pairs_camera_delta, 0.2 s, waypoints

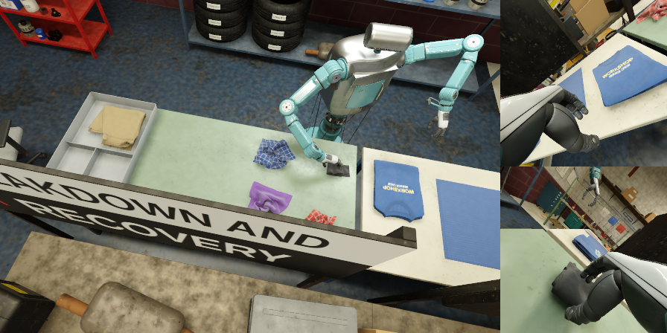R 493 -4 1774, 25 49 84, 96 1 -29, 62, tips 15 8 124, 21 85 126, 4 85 125. L 1056 -205 1704, -5 46 89, -13 -88 45, 44, tips 15 -18 124, 21 -76 125, 4 -76 126. Base. Camera 1585, 5 -46 -89

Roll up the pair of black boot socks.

R: position x=+0 y=+3 z=+6 rotation rx=+0.1 ry=-1.4 rz=+1.1 grip=+1 thumb thumb_x=+0 thumb_y=-1 thumb_z=+0 index index_x=+0 index_y=+0 index_z=+0 | L: position x=+0 y=+0 z=+0 grip=+1 thumb thumb_x=+0 thumb_y=+0 thumb_z=+0 index index_x=+0 index_y=+1 index_z=+0 middle middle_x=+0 middle_y=+0 middle_z=+0 | base forward=+0 left=+0 turn_left=+0.0
